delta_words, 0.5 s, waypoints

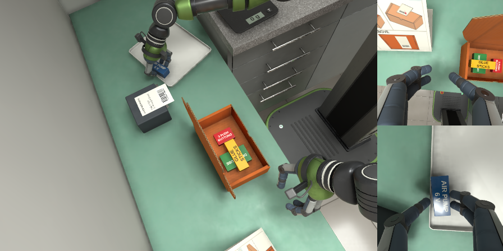R -219 821 585, -12 99 9, 60 0 80, 37, tips 0 -28 146, 12 27 147, -12 26 147. L 146 690 104, -31 94 -15, -43 0 90, 33, tips 0 26 145, 12 -24 146, -12 -25 147. Base. Camera 1656, -12 91 39, 99 13 0

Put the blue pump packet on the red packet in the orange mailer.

R down 6 tipaway 0 close 10t500505500i500494500m500495500 L right 0 close 1t500500500i500500500m500500500 B500500500
